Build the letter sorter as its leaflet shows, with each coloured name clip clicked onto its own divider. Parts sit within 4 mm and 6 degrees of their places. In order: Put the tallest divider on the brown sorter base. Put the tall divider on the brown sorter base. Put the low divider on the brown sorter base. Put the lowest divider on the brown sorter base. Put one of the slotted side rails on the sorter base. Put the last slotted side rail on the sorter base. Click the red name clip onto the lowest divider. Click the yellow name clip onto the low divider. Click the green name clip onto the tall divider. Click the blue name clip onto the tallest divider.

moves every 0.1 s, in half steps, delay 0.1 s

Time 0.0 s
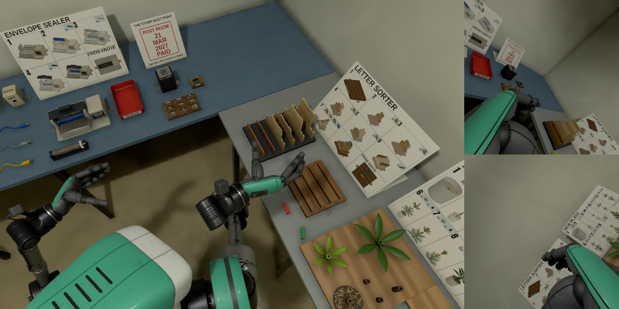C561 R526663339531502595595501469096t515488623i521606624m504606625r487607622l472604602e497741332 L409690330597512519520497402096t515512623i521394624m504394625r487393622l472396602e347763269

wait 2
Ri501500500r500489501l500498501
Ri502500500m501500500r500458494l502476507
Ri502500500m502500500r502437467l506446496
Rm502500500r503449447l507439468
Rr502477457l505461455
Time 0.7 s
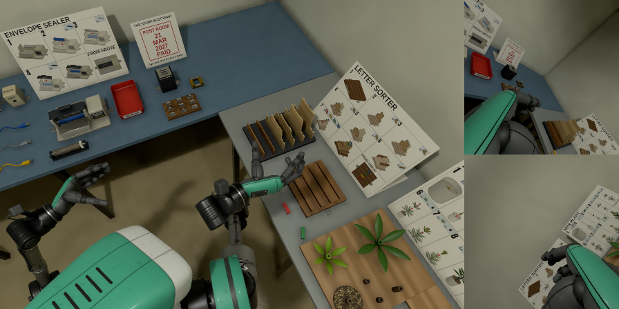C561 R526663339531502595595501469096t515488623i523605624m505606625r488550603l476563606e497741332 L409690330597512519520497402096t515512623i521394624m504394625r487393622l472396602e347763269

Rl501489465
Rr500500496l500501484
Rr500500498
Rr500501495l501500497
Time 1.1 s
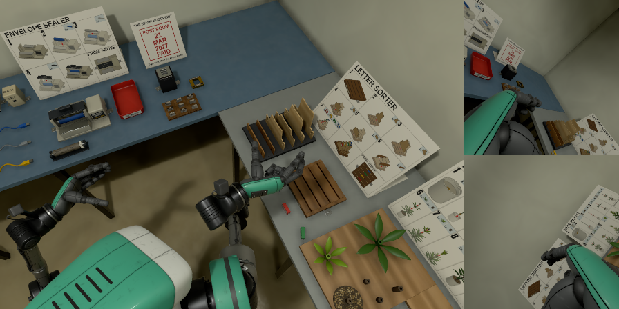C561 R526663339531502595595501469096t515488623i523606624m506606625r490540570l478539562e497741332 L409690330597512519520497402096t515512623i521394624m504394625r487393622l472396602e347763269

Rr500500498 Li501500500r500511501l500502501
Rr500500498 Li502500500m501500500r500542494l502524507
Rr500500499 Li502500500m502500500r502563467l506554496
Lr503551448l507561468
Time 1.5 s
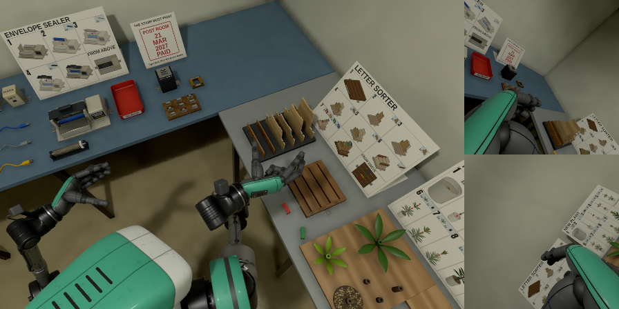C561 R526663339531502595595501469096t515488623i523606624m506606625r490540567l479539560e497741332 L409690330597512519520497402096t515512623i522395624m505394625r487423620l473411608e347763269

Ll505539455
Ll501511465
Ll500499484
Ri501498501 Li501502501r500499495l500499494
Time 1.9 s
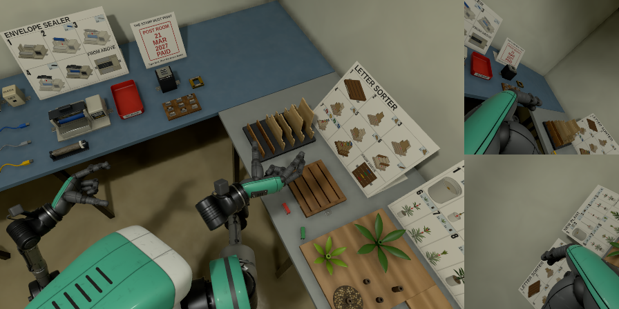C561 R526663339531502595595501469096t515488623i523606624m506606625r490540567l479539560e497741332 L409690330597512519520497402096t515512623i523394624m506394625r490461571l478462564e347763269

R500498500t500506501i500491501m500494500 L500498500t500494501i500509501m500506500
R500496500t500511501i500486501m500488500 L500496500t500489501i500514501m500512500
Rt500511501i500488500m500488500 Lt500489501i500512500m500512500
Rt500512500i500490500m500488500 Lt500488500i500510500m500512500
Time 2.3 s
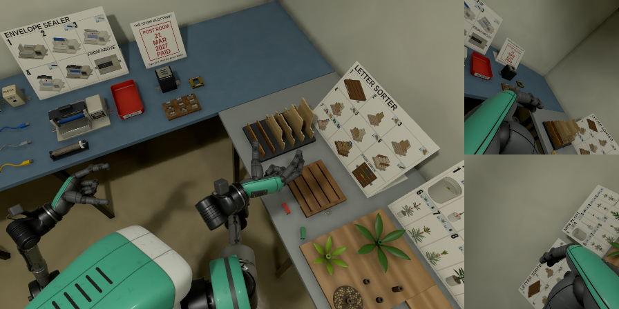C561 R526662340531502595595501469090t515494624i523596626m506600625r490540567l479539560e497741332 L409690330597512519520497402089t515506624i523404626m506400625r490460567l478461560e347763269

Rt500513500i500489500m500488500 Lt500487500i500511500m500512500
Rt500512500i500489500m500488500 Lt500488500i500511500m500512500
Rt500513500i500489500m500488500 Lt500487500i500511500m500512500
Rt500511500i500488500m500488500 Lt500489500i500512500m500512500
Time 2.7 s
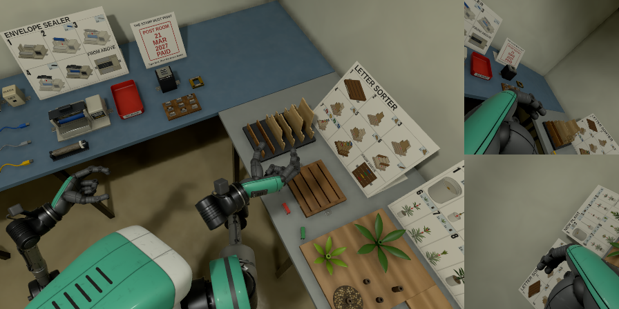C561 R526662340531502595595501469056t515511624i523580626m506583625r490540567l479539560e497740332 L409690330597512519520497402056t515490624i523420626m506417625r490460566l478461560e347763269

R500494497t500510500i500488500m500488500e492496497 L500492497t500490500i500512500m500512500
R502482493t500509500i500489500m500488500e475490490 L502482496t500491500i500511500m500512500e492478488
R503466492503500500500t500509500i500494500m500495500e463480480 L502466493503500500500t500491500i500506500m500505500e490460477
R502454490t500508500i500496500m500495500e460472468 L502454493t500492500i500504500m500505500e491446470
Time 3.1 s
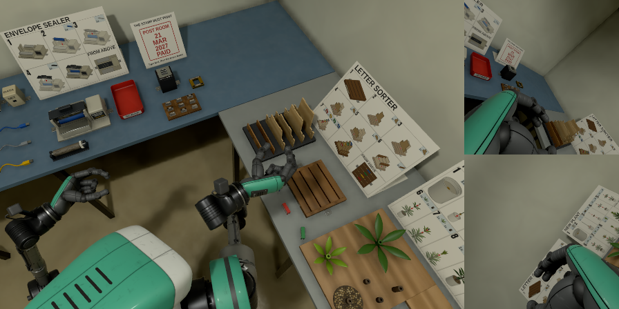C561 R527660339531502595595501469029t515523624i523566626m506568626r490540567l479539560e493738330 L409687330597512519520497402029t515477624i523434626m506432626r490460566l478461560e346758267

R500446494t500504500m500497500e463462466 L500444494t500496500e494436473
R500442497t500500499m500499500e466454466 L502440496t500500499m500501500e495432477
R500446500t500505499i500497499m500497499r500500499l500501499e473458468 L500446500t500496499i500503499m500503499r500500499l500500499e497436479
R500452500t500502500i500500499m500499500l500501500e480462467 L500452500t500498500i500500499m501501500e501442477
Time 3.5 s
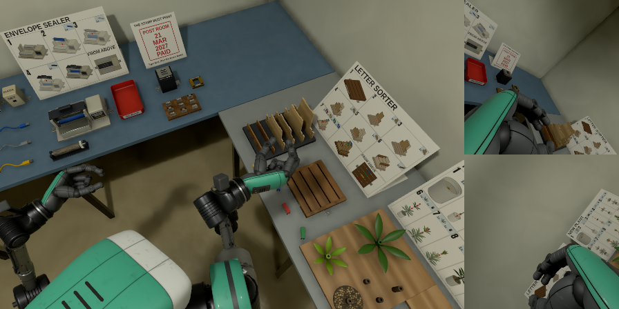C561 R527650338531501595595501469021t515528624i523564626m506565626r490540567l479539560e488731325 L409677329598511519519498402021t515472624i523436626m506435625r490460566l478461560e345749264

R500456500i500501500e486466467 L500456500i500499500e503446476
R500460500501500501500e489468467 L500460500e504450475
R500458500e490466468 L500458500r500500501e504450478
R500458500e487464468 L499458501e502448479
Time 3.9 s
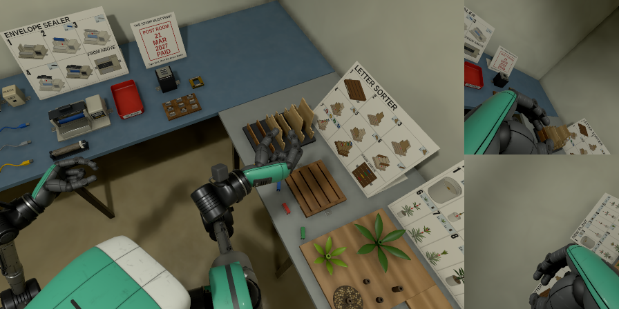C561 R527641338531501595595501469019t515530624i524564625m506564625r490540566l479540560e484724319 L409668329598511519519498402019t515470624i523436625m507436625r490460566l478461559e345737259

R499456501e487462468 L499458501e504448480
R499456501e486462470 L500458500e502446482
R500458503e489462470 L500458500e502448482
R500460503e489464470 L499460501e502448482
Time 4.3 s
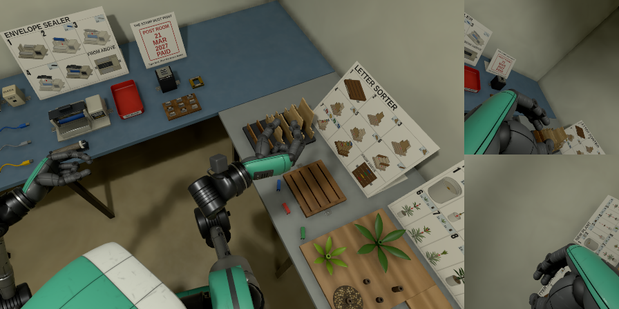C561 R527631338531501595595502469019t515530624i524564625m506564625r490540566l479540560e481714311 L409658329598511519519498402019t515470624i524436626m507436625r490460566l478461559e346724255

R500460503499500499500e486460470 L500460503e502448485
R500460503e482460471 L500462503e502448485
R498466504e482464468 L500466503499500501500e501452483
R498476504499500501500e482474465 L500476503e502460479
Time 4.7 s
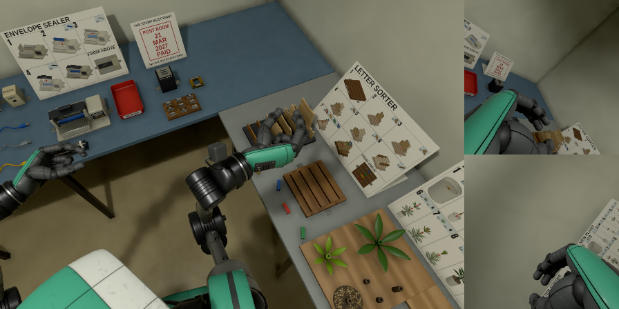C561 R527623339531501595595501469019t515530624i524564626m506564625r490540566l479540560e478707305 L409650329598511519519498402019t515470624i524436625m507436625r490460566l478461559e346714251

Re481486474 L500488503e501476483
R499498501 L499498501499500499500e498492491
hold
hold
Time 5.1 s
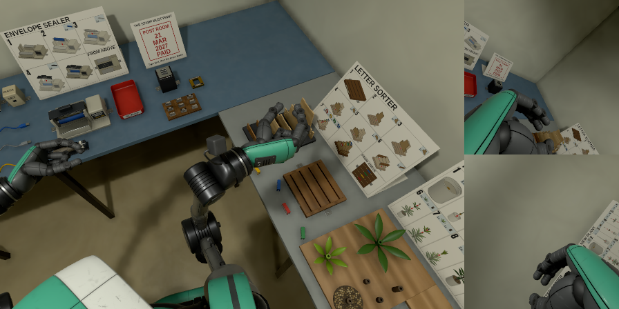C561 R527621339531502595595501469019t515530624i524564625m506564625r490540566l479540560e476705301 L409649330598512519519497402019t515470624i523436625m507436625r490460566l478461559e346711249

hold
hold
B500500499
L501498499 B502502495
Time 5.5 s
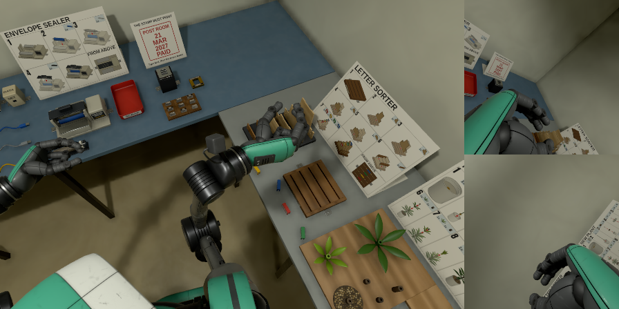C561 R526621340531502595595501469019t515530624i524564625m506564625r490540566l479540560e476705302 L409648330598511519519496402019t515470624i524436625m507436625r490460566l478461559e346711249

B506504488
B511507479
B516510470
B520513462
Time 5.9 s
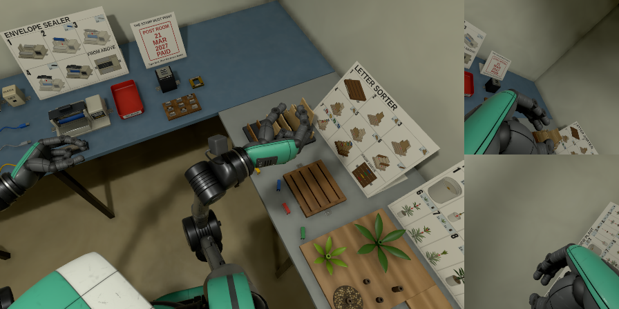C561 R529621338535502594594501465019t515530624i524564625m506564625r490540566l479540560e476705304 L411648334598512515515497401019t515470624i523436625m507436625r490460566l478461559e344711258

B524515455
B527517448
B531520440
B534521434
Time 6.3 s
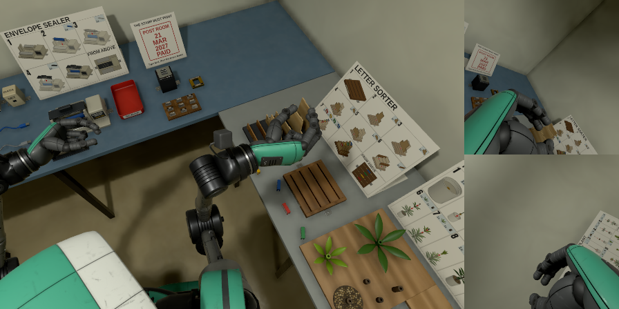C561 R534621336545502589589501455019t515530624i524564625m506564625r490540566l479540560e478705307 L417648345599511504504497400019t515470624i523436625m507436625r490460566l478461559e342711275

B538523428
B541524424
R503500503 B543526419
B544526416
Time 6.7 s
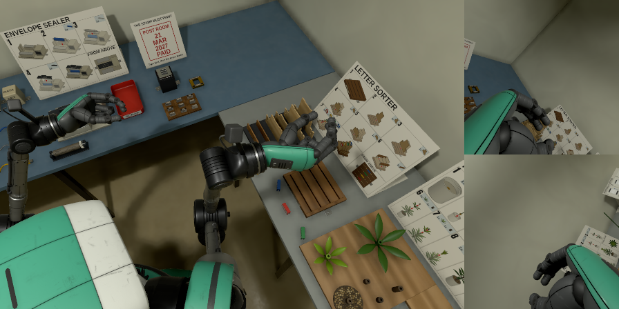C561 R544621331564502577577501436019t515530624i524564625m506564625r490540566l479540560e484705315 L431648365598511482482497402019t515470624i523436625m507436625r490460566l478461559e344711318

B546527413
B548528411
B548528409
B548528409
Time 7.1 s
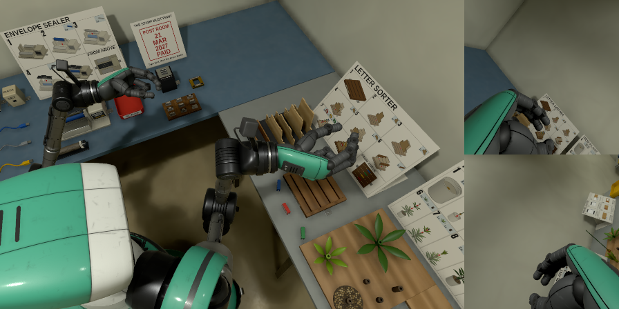C561 R553621322581502559559501419019t515530624i524564625m506564625r490540566l479540560e491705321 L452648382590511459459497409019t515470624i523436625m507436625r490460566l478461559e357711358

B548528410
B547528411
B546527413
B544526417
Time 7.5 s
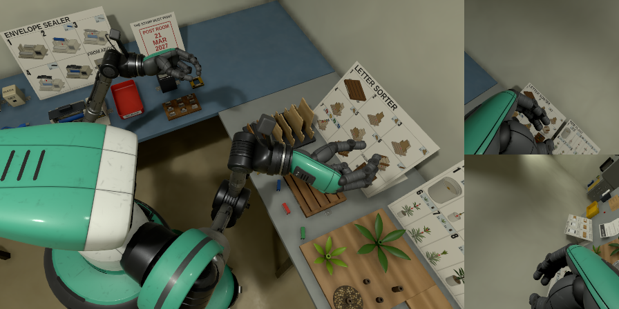C561 R560621311593502537537501407019t515530624i524564625m506564625r490540566l479540560e500705325 L478648394577511437437496422019t515470624i523436625m507436625r490460566l478461559e379711395

B542525421
B540524425
B537523429
B534521435
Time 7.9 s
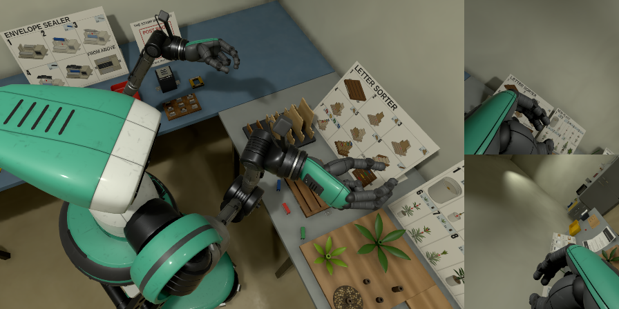C561 R564621300599502516516501401019t515530624i524564625m506564625r490540566l479540560e509705327 L502648400562511422422496438019t515470624i523436625m507436625r490460566l478461559e404711421

B530519442
B527517450
B523514457
B519511464
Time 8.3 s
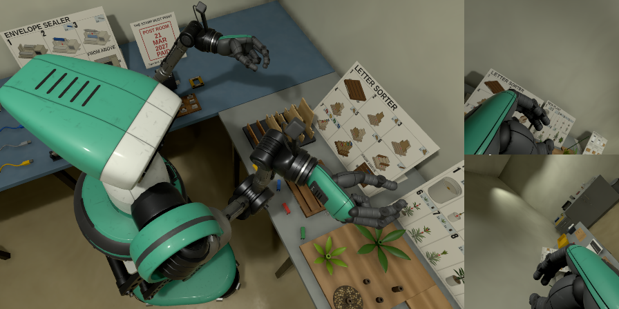C561 R566621292600502500500501400019t515530624i524564625m506564625r490540566l479540560e514705328 L520648400549511413413496451019t515470624i523436625m507436625r490460566l478461559e425711435

B514509472
B509507481
B505504490
hold
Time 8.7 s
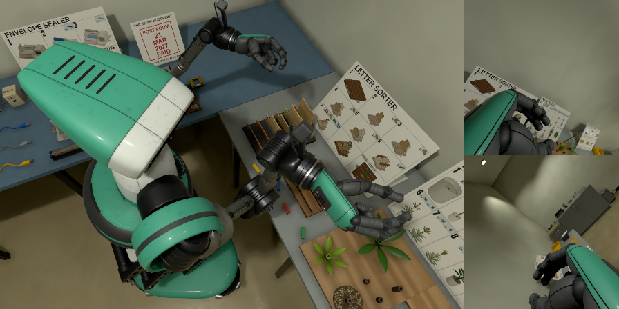C561 R566621288600502494494501400019t515530624i524564625m506564625r490540566l479540560e517705327 L528649399543512410410496457019t515470624i523436626m507436625r490460566l478461559e433711440

hold
hold
hold
hold
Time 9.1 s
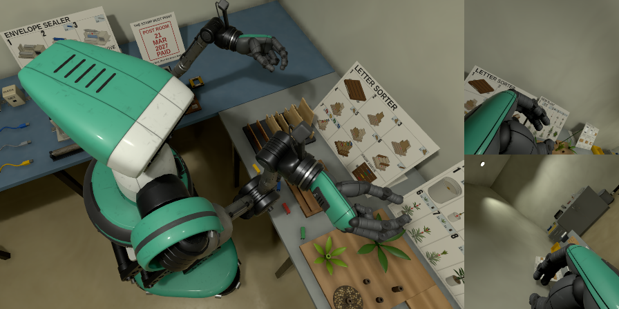C561 R566621287600502493493501400019t515530624i524564625m506564625r490540566l479540560e517705327 L528648399542512410410497457019t515470624i523436625m507436625r490460566l478461559e434711440

hold
hold
hold
hold
R502496496499502499500
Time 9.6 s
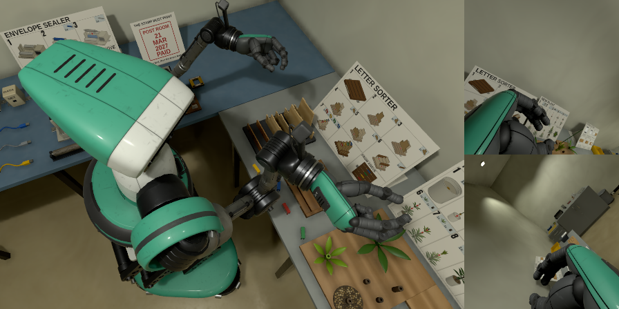C561 R566621287600502493493501400019t515530624i524564625m506564625r490540566l479540560e517705327 L528648399542512410410496457019t515470624i523436625m507436625r490460566l478461559e434711440

R503492489496506493500
R505488479494512487500e504514483
R507482472489516483500e503520476
R507474469485518478500e504522469
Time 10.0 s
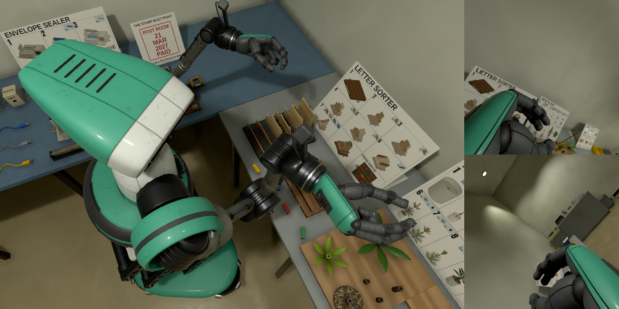C561 R566619284599496487487499401019t515530624i523564625m506564625r490540566l479540560e517706325 L528648399542511410410496457019t515470624i523436625m507436625r490460566l478461559e434711440

R507468469480520472500e508528458
R507464472475522466500e507534451
R507458478466520463500e506538441
R506454486459516461500e503536432
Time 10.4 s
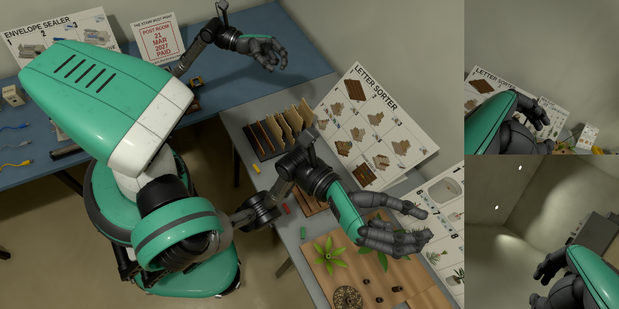C561 R568610278592470475470485406019t515530624i523564625m506564625r490540566l479540560e519713315 L528648399542511410410496457019t515470624i523436625m507436625r490460566l478461559e434711440

R507454499452510460500e499538425
R509456516445504461500e497538419
R514464536437496463500e493536412
R522476553431488468500e490532406
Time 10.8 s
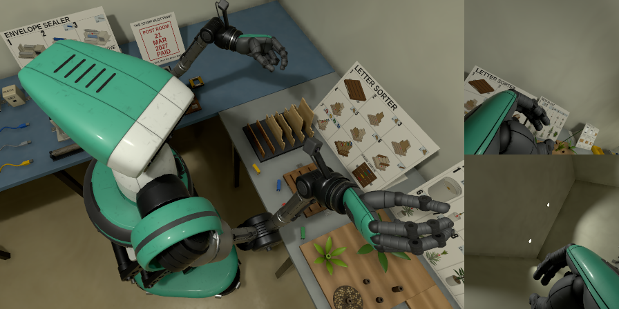C561 R569600281580441489460462417019t515530624i523564626m506564625r490540566l479540560e519720300 L528648399542512410410497457019t515470624i523436625m507436625r490460566l478461559e434711440

R531496569425480477500e486526402
R539518581421472488500e482520397
R546542586419464500500e479514394
R553572585420460516500e475508395
